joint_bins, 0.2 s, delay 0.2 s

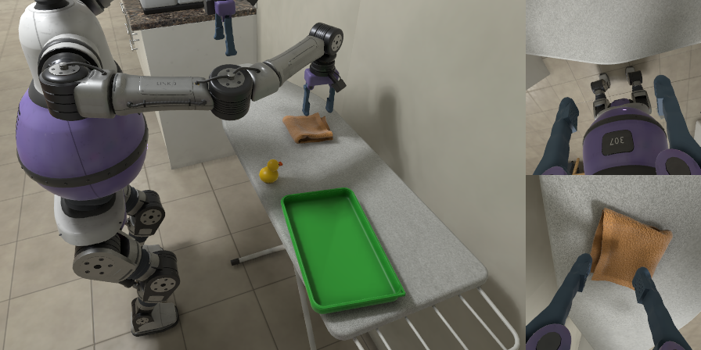R joints 84 17 -72 44 -106 96 -57, 668 -217 962, 1 0 -100, -99 14 0, 56. L joints 112 1 -87 77 -69 98 -102, 441 -60 1132, 0 0 -100, 0 -100 0, 100. Torso joints 229. Camera 176 -1045 1563, 26 69 -68, 93 -36 0

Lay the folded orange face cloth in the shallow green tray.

128 127 128 127 128 127 128 113 128 128 128 128 128 128 128 255 128
